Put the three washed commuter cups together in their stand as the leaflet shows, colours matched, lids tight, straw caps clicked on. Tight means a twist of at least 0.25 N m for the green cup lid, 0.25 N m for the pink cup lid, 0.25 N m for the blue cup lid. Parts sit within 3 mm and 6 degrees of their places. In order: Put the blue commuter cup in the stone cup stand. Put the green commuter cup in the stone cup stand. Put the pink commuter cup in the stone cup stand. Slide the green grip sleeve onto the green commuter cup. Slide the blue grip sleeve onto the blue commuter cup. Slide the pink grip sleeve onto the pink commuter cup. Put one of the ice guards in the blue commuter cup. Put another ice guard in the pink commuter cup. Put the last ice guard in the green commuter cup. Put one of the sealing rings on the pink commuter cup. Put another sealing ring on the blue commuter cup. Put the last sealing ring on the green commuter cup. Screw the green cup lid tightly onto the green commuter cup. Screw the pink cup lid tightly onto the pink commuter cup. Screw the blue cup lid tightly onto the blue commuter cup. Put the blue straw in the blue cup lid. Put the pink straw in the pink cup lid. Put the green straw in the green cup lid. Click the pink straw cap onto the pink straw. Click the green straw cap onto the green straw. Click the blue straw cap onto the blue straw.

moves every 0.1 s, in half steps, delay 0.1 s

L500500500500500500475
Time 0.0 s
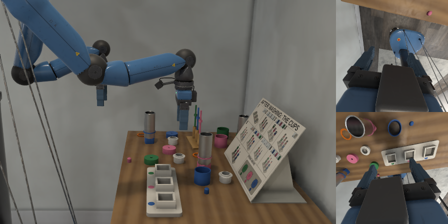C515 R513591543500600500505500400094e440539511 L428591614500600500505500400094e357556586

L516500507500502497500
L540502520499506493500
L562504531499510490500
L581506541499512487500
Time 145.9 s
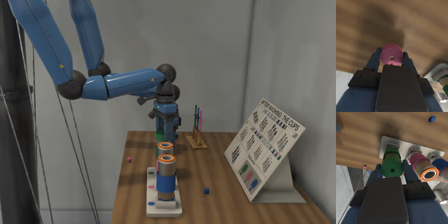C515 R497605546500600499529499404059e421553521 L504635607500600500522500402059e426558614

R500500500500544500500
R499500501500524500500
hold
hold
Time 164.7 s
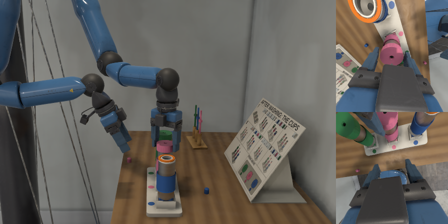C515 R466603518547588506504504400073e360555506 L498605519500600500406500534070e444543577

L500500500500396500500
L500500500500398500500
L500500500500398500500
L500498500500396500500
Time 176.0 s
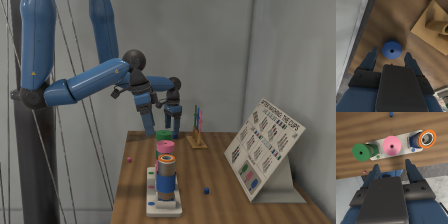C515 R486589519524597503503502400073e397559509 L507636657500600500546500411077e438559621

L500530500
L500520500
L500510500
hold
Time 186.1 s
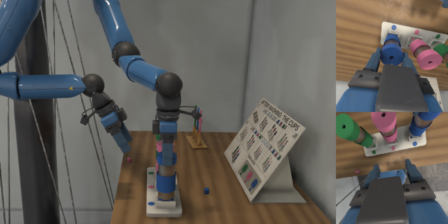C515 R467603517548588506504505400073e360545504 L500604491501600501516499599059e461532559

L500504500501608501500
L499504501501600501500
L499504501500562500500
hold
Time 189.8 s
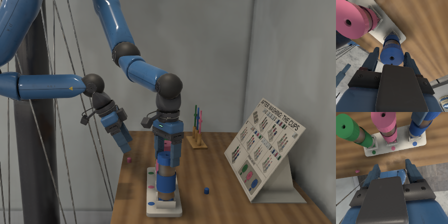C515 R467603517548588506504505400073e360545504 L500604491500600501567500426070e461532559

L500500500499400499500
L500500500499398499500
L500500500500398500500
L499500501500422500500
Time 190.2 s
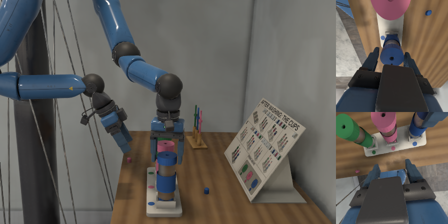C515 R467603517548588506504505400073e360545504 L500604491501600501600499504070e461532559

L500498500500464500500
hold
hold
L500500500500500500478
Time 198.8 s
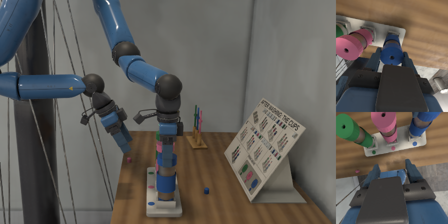C515 R467603517548588506504505400073e360545504 L499605491501600501501501400058e461532559

L500500500500594500500
L500502500501602501500
L500502500501604501500
L500502500501604501500
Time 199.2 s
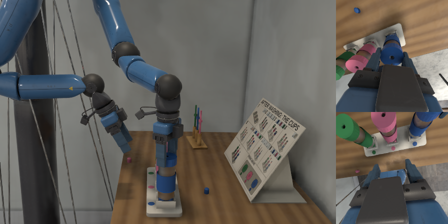C515 R467603517548588506504505400073e360545504 L500605491501600501436501423058e461532559

L499502501501592501500
L499502501501570501500
L499502501501546501500
hold
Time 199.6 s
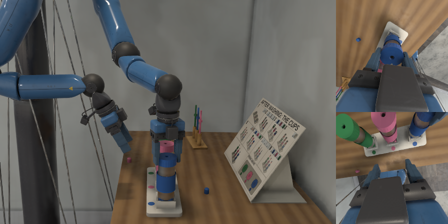C515 R467603517548588506504505400073e360545504 L499605491501600500405501469058e461532559

hold
hold
L500500500500508500515
hold
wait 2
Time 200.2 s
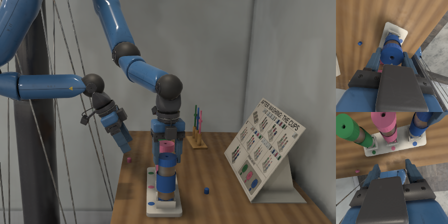C515 R467603517548588506504505400073e360545504 L500605491500600500403501476058e461532559

hold
hold
L500484500
L499456501
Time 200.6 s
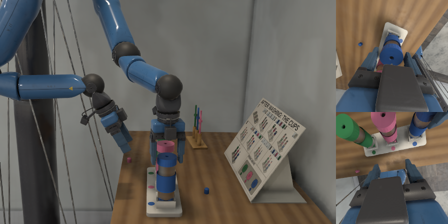C515 R467603517548588506504505400073e360545505 L499605491500600501402501479073e461532559

L504444521497498497500
L513452555493496496500
L517468585493494496500
L520482602493494496500
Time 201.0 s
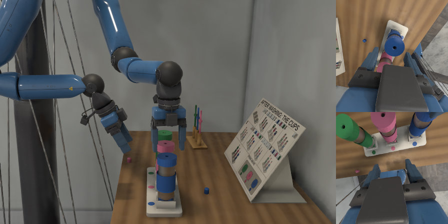C515 R467603517548588506504505400073e360545505 L501594498503600497403502477073e457542571

L522490606493494496500
L523494607494494497500
L522496606494496497500
L522496606494496497500
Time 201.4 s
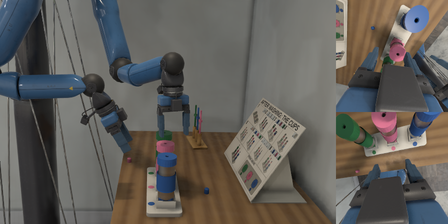C515 R467603517548588506504505400073e360545505 L506592522506599491404503473073e452552589

L522494609494494497500
L523494607494494497500
L522496606493496499500
L522496606496496499500
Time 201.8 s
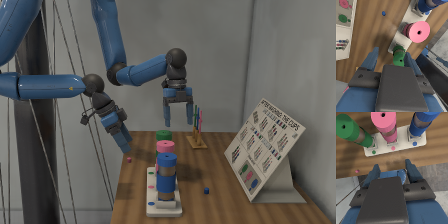C515 R467603517548588506504505400073e360545505 L511590545508599486405504469073e446557603

L522496606496494499460
L523496605494494497460
L523496605494496497460
L522496606494496497500
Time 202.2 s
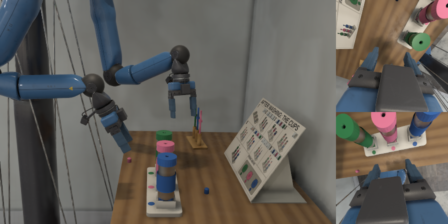C515 R467603517548588506504505400073e360545505 L516589569510598481406503466068e441559611

L522496606494496497467
L522496606494496497500
L523496605494494497500
L523498605496494499500
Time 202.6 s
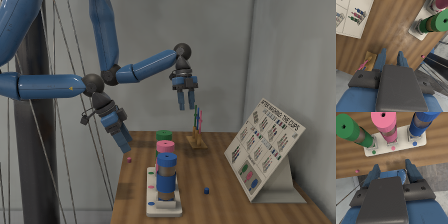C515 R467603517548588506504505400073e360545505 L521588592513596476407503463033e439559615

L525498606496496499500
L525498606494496497500
L525498606493494499500
L525498606493494499500
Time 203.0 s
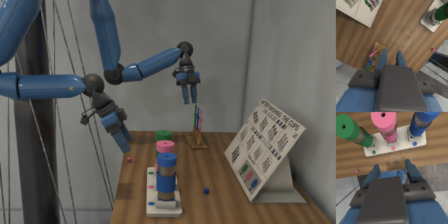C515 R467603517548588506504505400073e360545505 L527588616515595472409502459027e445558620

L525502603494496497500
L525504597494496497500
L522510580493494499500
L519522552493494499500
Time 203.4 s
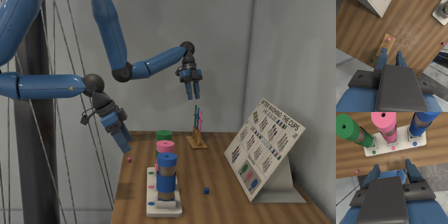C515 R467603517548588506504505400073e360545505 L531588635517593467410501457027e451557625

L514524525496496499500
L507512507499498499500
hold
hold
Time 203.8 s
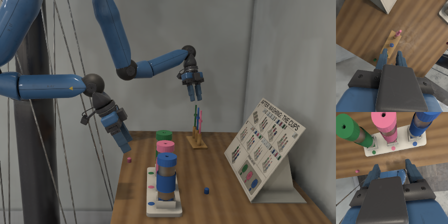C515 R467603517548588506504505400073e360545505 L535592643519591464411500454027e454555629

L500500500
L503508497
L506522489
L507538482
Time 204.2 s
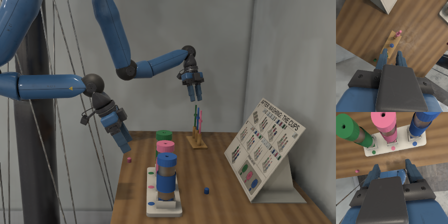C515 R467603517548588506504505400073e360545504 L535594642519591464411500454027e453556628

L510548479
L510550479
L508542483
L506526489
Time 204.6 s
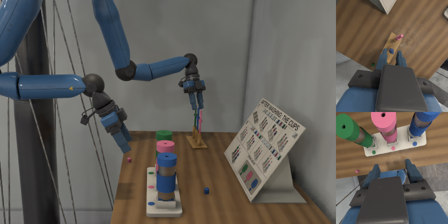C515 R467603517548588506504505400073e360545504 L537604638519591464411500454027e453556627

L501510496
hold
hold
L500500500500500500472
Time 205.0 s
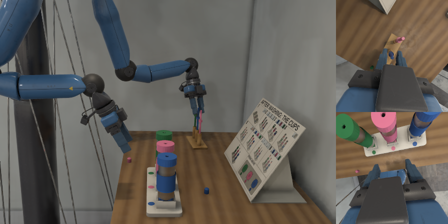C515 R467603517548588506504505400073e360545504 L537606637519591464411500454027e453556626

L500500500
hold
hold
hold
hold
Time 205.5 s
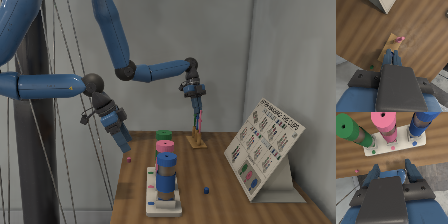C515 R467603517548588506504505400073e360545504 L538606637519591464411500454007e453556627

hold
hold
L500492500
L500476500
L500458500
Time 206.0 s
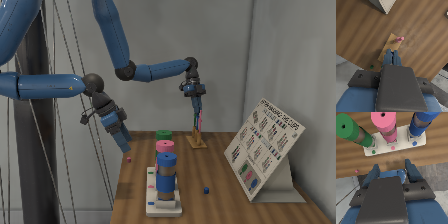C515 R467603517548588506504505400073e360545504 L537605637519591464411500454007e453556627

L500444500
L500438500
L500440500
L500454500
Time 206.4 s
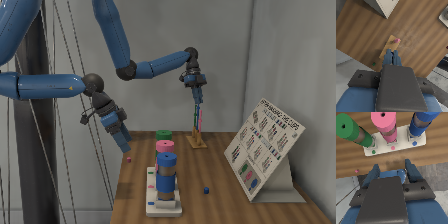C515 R467603517548588506504505400073e360545504 L537591637519591464411501454007e454555627

L500478500
hold
hold
hold
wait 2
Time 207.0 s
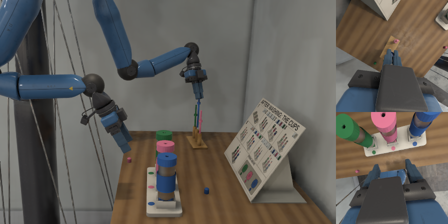C515 R467603517548588506504505400073e360545504 L538588637519591464411500454007e455555628

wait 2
L486494477501500501500
L469486452501502504500
L460480430
L457476413501502501500
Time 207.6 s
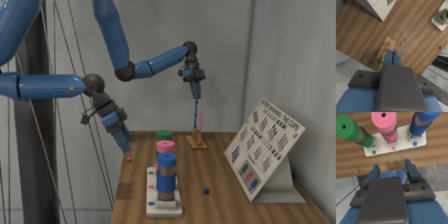C515 R467603517548588506504505400073e360545504 L532586627517592465411499454007e450557623

L461474403501504501500
L467474400499506501500
L471476398
L475474397497504500500
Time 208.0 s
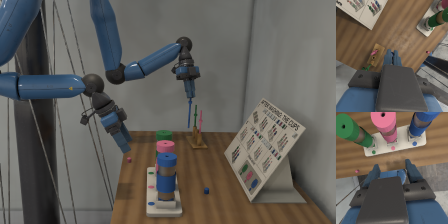C515 R467603517548588506504505400073e360545504 L525581608516592465410500457007e444559619

L478472394499506499500
L478472394499506499500
L481472394
L481472394497504500500
